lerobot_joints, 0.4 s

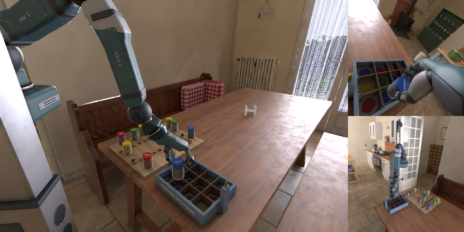R joints 98 55 113 -26 9, 6 -525 894, 9 -3 -100, -27 -96 0, 39, tips 16 19 124, 24 73 125, 6 74 125. Torso joints 793. Base. Camera -525 -482 1303, 92 -6 -39, -7 -100 -2
{"j1.pos": 98.0, "j2.pos": 55.4, "j3.pos": 112.8, "j4.pos": -25.7, "j5.pos": 9.2, "grip.pos": 41, "thumb_x.pos": 15.8, "thumb_y.pos": 19.1, "thumb_z.pos": 124.2, "index_x.pos": 24.0, "index_y.pos": 73.2, "index_z.pos": 125.5, "middle_x.pos": 5.8, "middle_y.pos": 73.5, "middle_z.pos": 125.4, "t1.pos": 793.4, "forward.pos": 0.0, "left.pos": 0.0, "turn_left.pos": 0.0}

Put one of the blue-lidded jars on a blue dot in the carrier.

{"j1.pos": 98.1, "j2.pos": 62.9, "j3.pos": 108.6, "j4.pos": -29.0, "j5.pos": 9.2, "grip.pos": 26, "thumb_x.pos": 17.1, "thumb_y.pos": 32.3, "thumb_z.pos": 122.0, "index_x.pos": 22.8, "index_y.pos": 66.5, "index_z.pos": 124.1, "middle_x.pos": 5.7, "middle_y.pos": 67.1, "middle_z.pos": 123.6, "t1.pos": 793.4, "forward.pos": -0.3, "left.pos": 0.0, "turn_left.pos": 0.0}
